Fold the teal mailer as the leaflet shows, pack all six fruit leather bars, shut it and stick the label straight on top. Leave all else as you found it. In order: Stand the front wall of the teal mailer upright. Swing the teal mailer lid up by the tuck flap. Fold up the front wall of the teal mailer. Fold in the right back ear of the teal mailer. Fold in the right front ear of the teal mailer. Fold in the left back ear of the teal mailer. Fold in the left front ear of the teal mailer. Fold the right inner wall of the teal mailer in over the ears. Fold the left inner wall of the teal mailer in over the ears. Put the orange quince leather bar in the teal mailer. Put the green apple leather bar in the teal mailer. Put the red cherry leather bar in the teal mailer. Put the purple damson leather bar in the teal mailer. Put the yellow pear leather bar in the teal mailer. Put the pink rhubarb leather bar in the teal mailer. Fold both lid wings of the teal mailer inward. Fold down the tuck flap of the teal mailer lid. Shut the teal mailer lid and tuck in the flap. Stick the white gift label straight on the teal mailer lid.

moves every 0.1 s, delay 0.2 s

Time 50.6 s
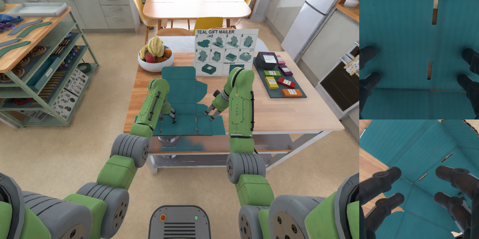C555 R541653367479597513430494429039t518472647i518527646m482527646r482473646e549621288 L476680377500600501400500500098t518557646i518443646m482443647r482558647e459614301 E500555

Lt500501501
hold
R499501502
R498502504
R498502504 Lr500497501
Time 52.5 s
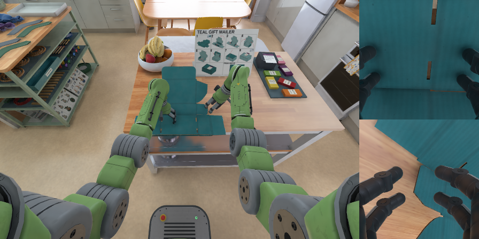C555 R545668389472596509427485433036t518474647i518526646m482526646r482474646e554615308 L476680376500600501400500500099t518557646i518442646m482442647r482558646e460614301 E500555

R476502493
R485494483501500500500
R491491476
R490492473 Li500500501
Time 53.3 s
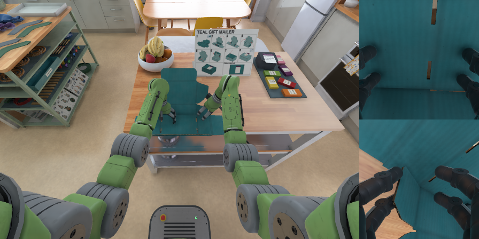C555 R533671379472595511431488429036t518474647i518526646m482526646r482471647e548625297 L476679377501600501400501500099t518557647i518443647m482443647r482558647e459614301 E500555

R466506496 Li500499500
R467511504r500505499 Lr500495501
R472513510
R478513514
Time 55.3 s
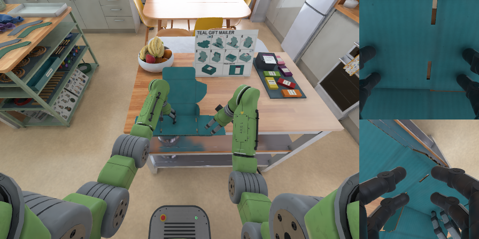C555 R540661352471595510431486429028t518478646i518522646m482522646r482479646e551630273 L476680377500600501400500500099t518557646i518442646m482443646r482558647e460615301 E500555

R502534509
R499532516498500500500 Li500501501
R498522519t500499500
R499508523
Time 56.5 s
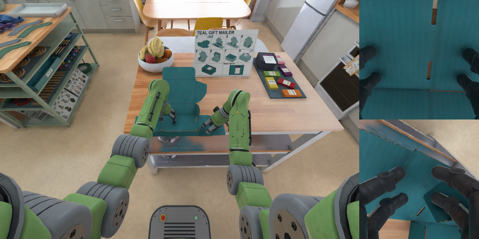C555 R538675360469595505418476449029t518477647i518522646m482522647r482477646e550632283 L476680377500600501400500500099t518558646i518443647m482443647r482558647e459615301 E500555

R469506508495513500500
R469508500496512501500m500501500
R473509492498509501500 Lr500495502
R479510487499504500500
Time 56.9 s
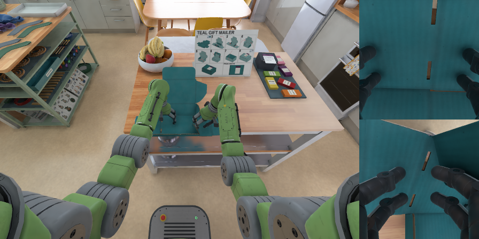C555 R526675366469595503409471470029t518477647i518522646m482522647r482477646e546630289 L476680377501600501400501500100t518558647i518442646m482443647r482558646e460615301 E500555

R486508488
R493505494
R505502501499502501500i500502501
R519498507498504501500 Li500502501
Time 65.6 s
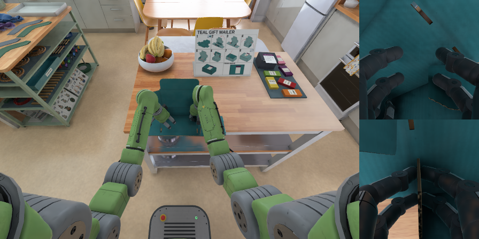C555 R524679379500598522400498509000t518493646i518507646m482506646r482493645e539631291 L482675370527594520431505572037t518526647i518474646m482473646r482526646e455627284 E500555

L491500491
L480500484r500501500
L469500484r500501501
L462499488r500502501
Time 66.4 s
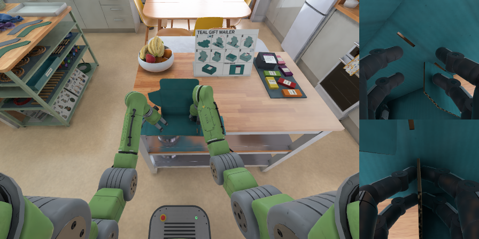C555 R524679379500598522400498509000t518493646i518507646m482506646r482493645e539631291 L470673366528594520431505572037t518526647i518474646m482473646r482526647e450628278 E500555

L478483459494501499500t500496499i500505499m500504499r500494498
L477497453492501499500t500498500i500502500m500502500r500497500
L477506452491502499500t500498499i500503499m500503499r500497499
L480510460491502498500t500495498i500507498m500507498r500493498
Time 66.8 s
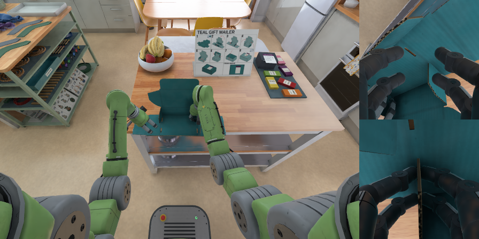C555 R524679379500598522400498509000t518493646i518507646m482506646r482493645e539631291 L459663354529594518432507573033t518525647i518475646m482475646r482524647e447626270 E500555

L488519484t500499500i500501500m500501500r500498500
L496528506497501500500t500496500i500505499m500505499r500494499
L501530517t500502502i500497502m500497502r500504502
L502525518t500502501r500504501
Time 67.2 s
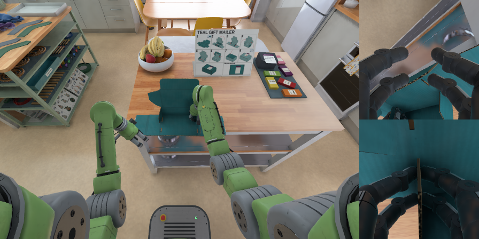C555 R524679379500597522400498509000t518493646i518507646m482506646r482493645e539631292 L451667339531595508433516573024t518520645i518480645m482480645r482518645e446626261 E500555

L502512520
L502499523500499500500
L505494526498494500500
L509493527497490500500
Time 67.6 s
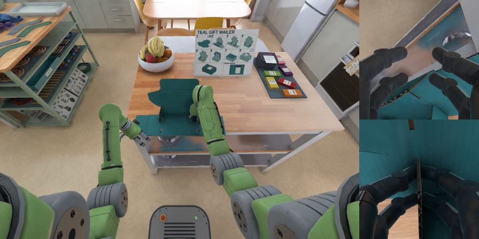C555 R524679379500598522400498509000t518493646i518507646m482506646r482493645e539631291 L451677346531595506434517573028t518522647i518478647m482478647r482521647e445629267 E500555

L516494526495485500500
L522494524494482499500
L527494521493482499500
L529495518493483499500
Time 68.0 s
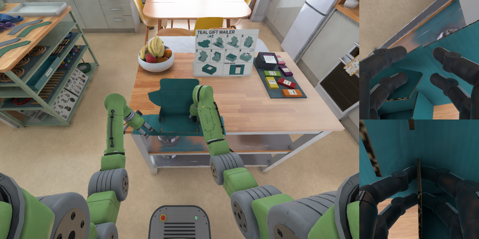C555 R524679379500598522400498509000t518493646i518507646m482506646r482493645e539631291 L455674357531595505425521562029t518523647i518478647m482478647r482522647e445625278 E500555

L531499514494484499500
L532504510495486500500
L531507503496488500500
L529509496497490499500i500499500
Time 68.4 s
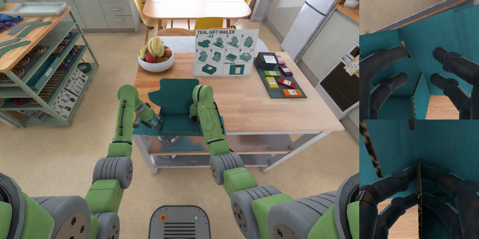C555 R524679379500598522400498509000t518493646i518507646m482506646r482493645e539631291 L465673364531595503413527541029t518523647i518478647m482478647r482522647e448621286 E500555

L524510489498493499500
L518509487i500498500
L509506491i500498500
L501502498500500500500
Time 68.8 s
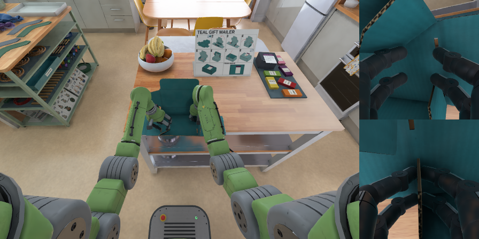C555 R524679379500598522400498509000t518493646i518507646m482506646r482493645e539631291 L478676363531595503407529524028t518523647i518479647m482478647r482523647e452622285 E500555

L487498504499497500500i500498500
L473494507498495500500
L462492503498496500500e487498503
L457490496499497501500t500502500i500498500m500498500r500502500e487500497
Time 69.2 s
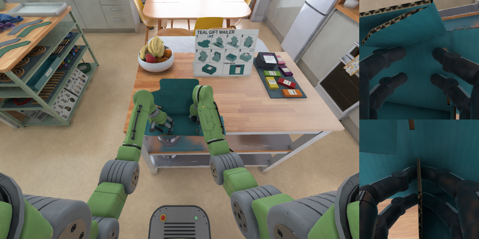C555 R524679379500598522400498509000t518493646i518507646m482506646r482493645e539631291 L480677361531595503407529523029t518522646i518477647m482478647r482523647e452622283 E500555

L468476492500498504500
L484462494500499509500t500502500m500497500r500503500
L503460503499498514500t500503500i500497500m500496500r500504500
L518466514499496517500i500498500m500497500r500503500
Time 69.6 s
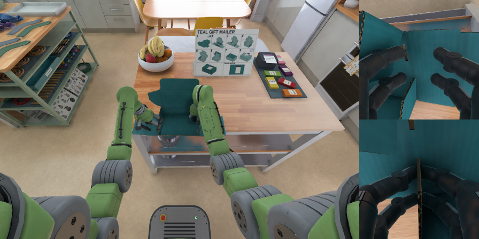C555 R524679379500598522400498509000t518493646i518507646m482506646r482493645e539631291 L463671361529596504405528516033t518524647i518475647m482476647r482524647e448621282 E500555

L526479521499495516500t500504500i500496500m500496500r500504500
L526491522499494514500
L517498514499496508500i500498500
hold
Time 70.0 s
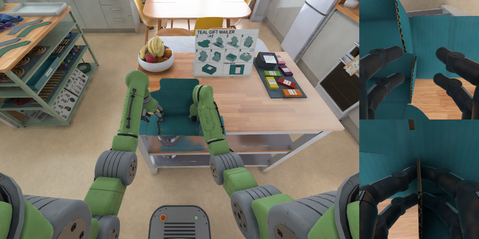C555 R524679379500598522400498509000t518493646i518507646m482506646r482493645e539631291 L467657365507600504401507511038t518527647i518473647m482473647r482527647e454612289 E500555

L500500500501500500500
hold
hold
L502512500498497500500t500501500i500499500m500499500r500501500
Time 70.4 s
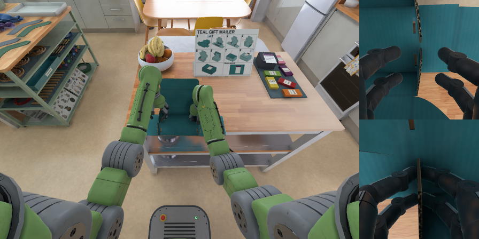C555 R524679379500598522400498509000t518493646i518507646m482506646r482493645e538631291 L471657368500600503400500507042t518529647i518471647m482471647r482529647e457610292 E500555

L504524499496495500500t500499500i500501500m500501500r500499500
L503529499t500499500
L501527500499499500500t500498500i500502500m500502500r500497500
L500524500t500495499i500507499m500507499r500493499
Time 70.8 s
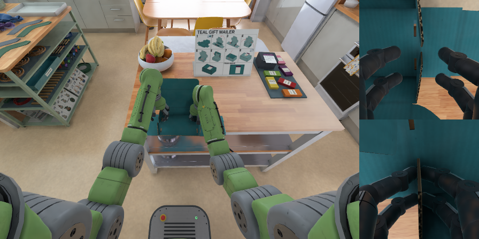C555 R524679379500598522400498509000t518493646i518507646m482506646r482493645e539631291 L471662368500600501400500503043t518529647i518471647m482471647r482530647e457611293 E500555

L500517500t500499500i500501500m500501500r500499500
L500509500
Lm500498500
Li500499500r500501500
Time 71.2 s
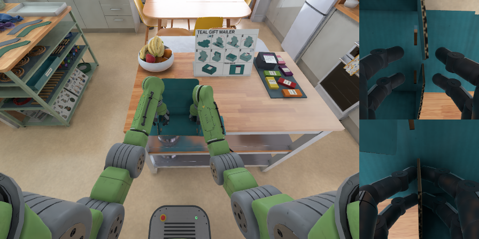C555 R524679379500598522400498509000t518493646i518507646m482506646r482493645e539631291 L471671368500600499400500502035t518526646i518475646m482475647r482525646e457615293 E500555

Lt500497500i500502500m500502500r500498500
Lt500496499i500506499m500506499r500494499
L501501501t500498500i500502500m500502500r500498500
Lt500495499i500506499m500507499r500493499
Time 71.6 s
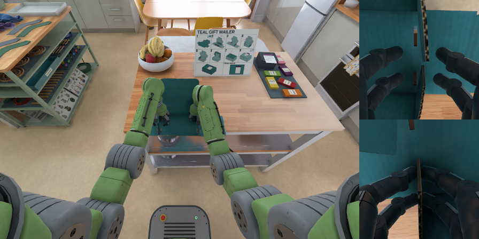C555 R524679379500598522400498509000t518493646i518507646m482506646r482493645e539631291 L471672368500600500400500502037t518527647i518473647m482473647r482527647e457616293 E500555

Lt500500501i500499500m500499500r500501500
Lt500501500
Lt500499500i500501500m500501500r500499500
Lt500494498i500508498m500509498r500491498
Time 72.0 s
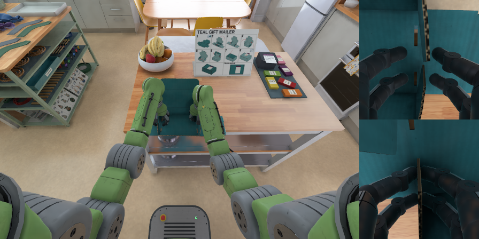C555 R524679379500598522400498509000t518493646i518507646m482506646r482493645e539631291 L472672368500600500400500502029t518522646i518478646m482478646r482522646e457616293 E500555

Lt500495500i500504500m500504500r500496500
L501500501t500499500i500501500r500499500
Lt500495499i500507498m500507498r500493498
Lt500499500i500500501m500501500r500499500
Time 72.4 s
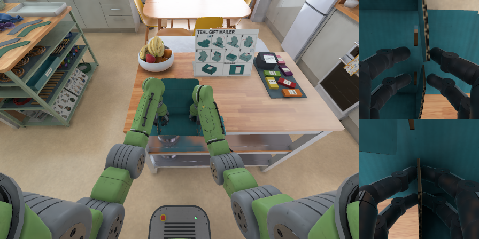C555 R524679379500598522400498509000t518493646i518507646m482506646r482493645e539631291 L472672368500600500400500502021t518519646i518482645m482482646r482518645e457616293 E500555

Lt500495499i500507498m500508498r500492498
Lt500501501i500498502m500498502r500502502
Lt500499500i500502500m500501500r500499500
L501500501t500493498i500510497m500509497r500491497
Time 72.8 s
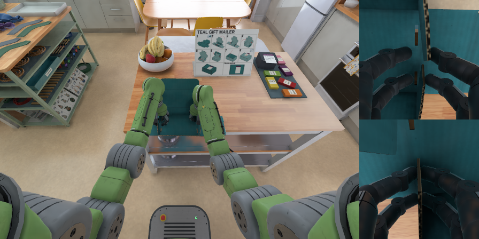C555 R524679379500598522400498509000t518493646i518507646m482506646r482493645e539631291 L472672368500600500400500502016t518516645i518484645m482485645r482515645e458615293 E500555

Lt500497501i500502501m500501501r500499501
Lt500499500i500502500m500502500r500498500
Lt500495498i500508497m500508497r500491497
Lt500487494i500518491m500519491r500481491
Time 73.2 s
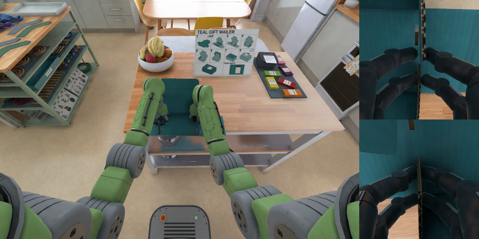C555 R524679379500598522400498509000t518493646i518507646m482506646r482493645e539631291 L472672368500600500400500502005t518512645i518490644m482491644r482510644e458615293 E500555

Li500517492
L501499501t500490496m500516492r500484492
Li500514494m500516492r500484492
Lr500483492
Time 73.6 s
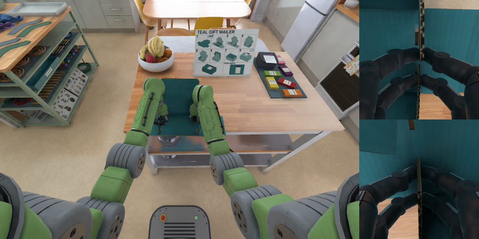C555 R524679379500598522400498509000t518493646i518507646m482506646r482493645e539631291 L472672368500600500400500502000t518508644i518494643m482493644r482507644e458615293 E500555

hold
hold
L501500501
L504505503
L507510504
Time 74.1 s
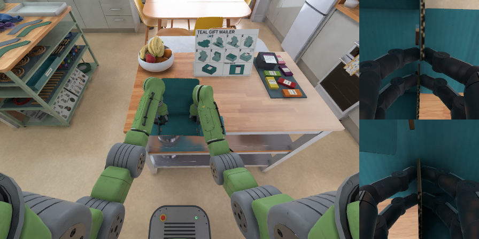C555 R524679379500598522400498509000t518493646i518507646m482506646r482493645e539631291 L472672368500600500400500502000t518508644i518495643m482493644r482507644e458615293 E500555

L508513503
L508517502
L507520502
L505521501
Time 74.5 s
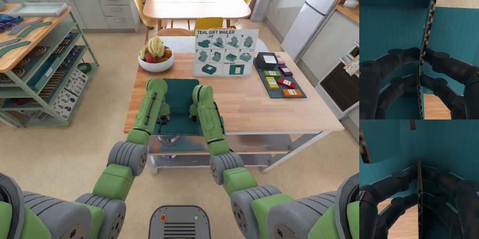C555 R524679380500597522400498509000t518493646i518507646m482506646r482492645e539631292 L474673370500600501400500503000t518508644i518495643m482493643r482507644e459615295 E500555

L503521499
L501520498
hold
R501511498 L499513496
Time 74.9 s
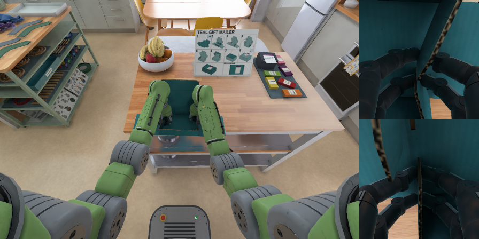C555 R524679379500598522400498509000t518493646i518507646m482506646r482492645e539631292 L477678372500600501400500502000t518508644i518494644m482494643r482507644e460616296 E500555

L499512496
hold
Rt500508496i500489495m500489495r500511496
R501509498t500503499i500496499m500496499r500504499
R501507498t500499500i500501500m500501500r500499500
R501505498t500498500i500501500m500501500r500499500
R501502498t500499500m500500499r500500499
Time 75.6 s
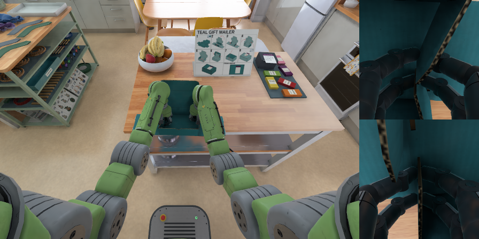C555 R524679379500598522400498509000t518493646i518507646m482506646r482492645e538631292 L477679372500600502400500502000t518508644i518494644m482494643r482507643e460617296 E500555

R501497498t500498501
R502489497t500496501i500503501m500502500r500498500
R503473496t501489500i500509500m500510500r500490500
R504461496t501496500i500504500m500505500r500496501
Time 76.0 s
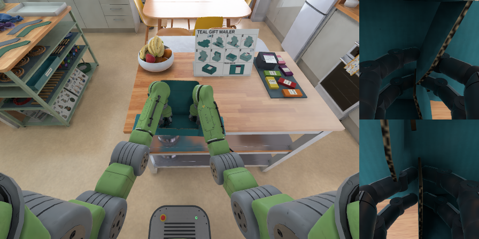C555 R524678378500598521400498509001t518492646i518509646m482508646r482491645e538630291 L477679371500600502400500502000t518508644i518494644m482493643r482507643e460617295 E500555

R504456495t500493500i500508500m500509500r500492501
R506459493499499501500t500497500i500504500m500504500 L499510496499500500500
R514475489498498504500t500492500i500508500m500508500r500490500 L499505497502501500500
R523492485497497508500t500497500i500502500m500502500r500497500 L499501497505502500500
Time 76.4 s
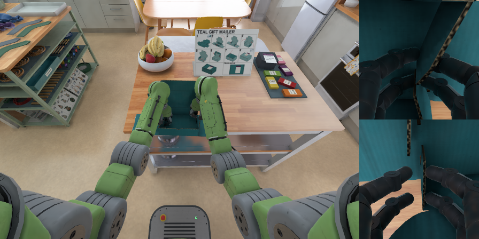C555 R525666377500598521400498509014t518485646i518515646m482515646r482485646e539628291 L477679371500600502400500502000t518508644i518494644m482493643r482507643e460617295 E500555

R529502481496497510500t500493500i500506500m500507500r500493500 L498501493505500500500
R531505479496497510500t500497500i500503500m500503500r500498500 L497501488504498500500
R531507477496496511500t500493500i500507500m500507500r500493500 L496501485504497500500
R530507478496496511500t500497500i500503500m500503500r500498500 L496501485503497500500
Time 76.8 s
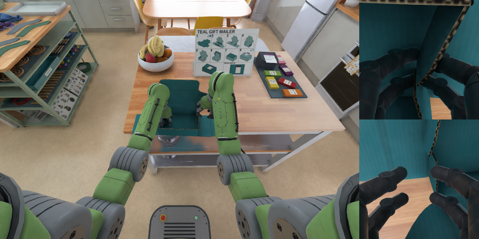C555 R534658370489598518401488506027t518479647i518521646m482521646r482478646e545627287 L476678370500600508400500503000t518508644i518494644m482493643r482507644e459619290 E500555

R530507478496497510500t500494500i500507500m500507500r500494500 L497501489
R530507479497497510500t500498500i500503500m500503500r500497500
R531508480497496511500t500494500i500507500m500507500r500493500
R530509481496496510500t500497500i500503500m500503500r500497500
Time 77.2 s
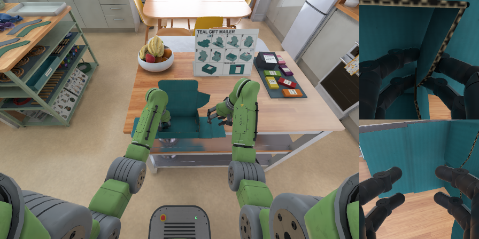C555 R546661361473595512404472502039t518472647i518527646m482527646r482473646e553629282 L475678366500599512400500499000t518508644i518494644m482493644r482507644e457622283 E500555

R525513482496497509500t500494500i500506500m500506500r500494500
R519518484497498508500
R510524490499499505500i500503500e505505497
R502525496500499502500e501506497
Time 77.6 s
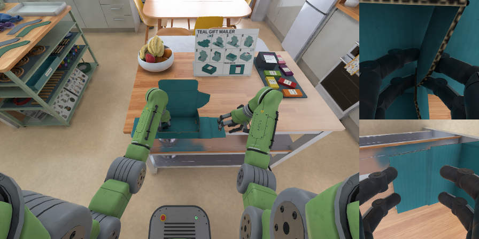C555 R557664353459591507409459499048t518468647i518532647m482532646r482468646e559629278 L475678366500599512400500499000t518508644i518494644m482493643r482507644e457622283 E500555

R498517499
R498505500500500500500
R499500499
hold
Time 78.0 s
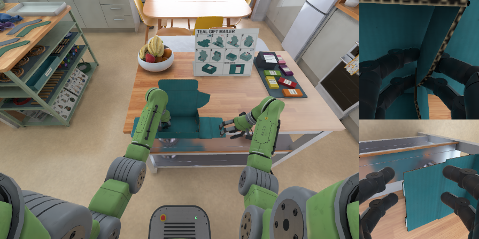C555 R560674350453588504412453497055t518464647i518535646m482536646r482464646e560631277 L475678366500599512400500499000t518508644i518494644m482493643r482507644e457622283 E500555

hold
hold
R499499498
R499498497
hold
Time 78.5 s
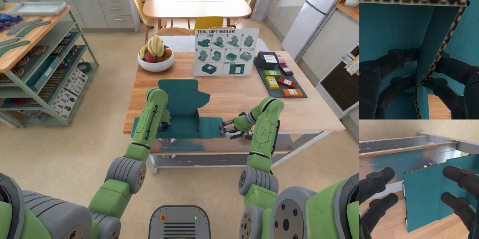C555 R560674350453588504412453498055t518464647i518535646m482536646r482464646e560631277 L475678366500599512400500499000t518508644i518494644m482493643r482507644e457622283 E500555

hold
R497512497500501500500 L499503498i500513493m500517492r500482491
R495524495500502500500 L499503498499500500500t500483491i500524486m500527484r500472483
R491523495 L499503498498500500500t501477486i500532478m500535476r500465474
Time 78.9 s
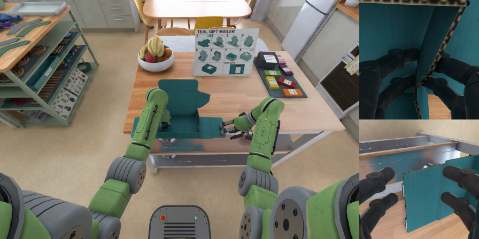C555 R560674349453588504412453498055t518464647i518535646m482536646r482464646e560631276 L475678366500599512400500499000t518508644i518494644m482493643r482507644e457622283 E500555

R487514496 Lt501477485i500532476m500535474r500464473
R483505498 Li500532477m500535475
R482498498500501499500
R487485499500501497500
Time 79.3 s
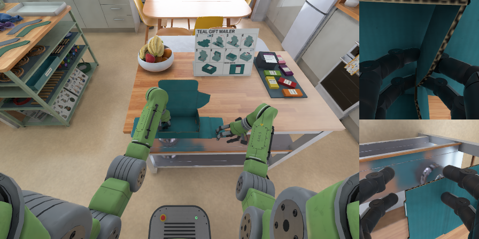C555 R558682348453588505412453499055t518464647i518535646m482536646r482464646e558635273 L475678366500599510400500499000t518508644i518495643m482494643r482507644e457622284 E500555

R491473499500500496500 Lt501478486
R488465500500500494500
R483463500500500493500
R477461499500500493500r500502500
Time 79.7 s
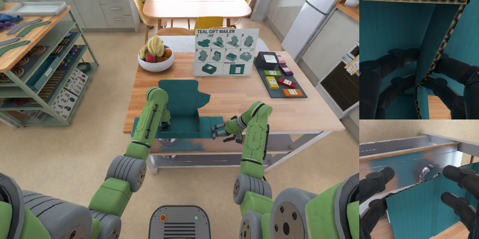C555 R551677348456590505410456500055t518464647i518535646m482536646r482464646e556635272 L475678366500599510400500499000t518507644i518495643m482494643r482507644e457622284 E500555

R472461499500500493500
R467464500499500492500
R463469500499499492500r500504500
R459474500500499494500
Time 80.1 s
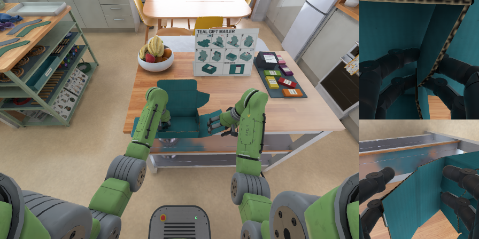C555 R544663348465593506406465500055t518464647i518535646m482536646r482462646e552629273 L475678366500599510400500499000t518507644i518495643m482494643r482507644e457622284 E500555

R459479500500500495500r500505500
R463485499500500496500
R471491499
R496498499500500502500r500503500
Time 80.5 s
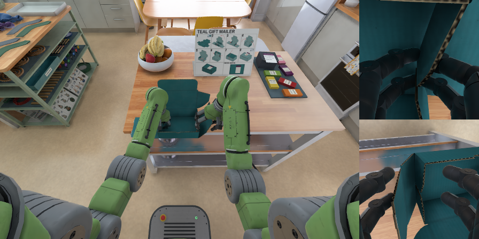C555 R527650348476597505403476501055t518464647i518535646m482536646r482463646e546623276 L475678366500599510400500499000t518507644i518495643m482494643r482507644e458622284 E500555

R525506500500500505500
R546514499500499509500
R557520500500499511500
R560518506502500509500
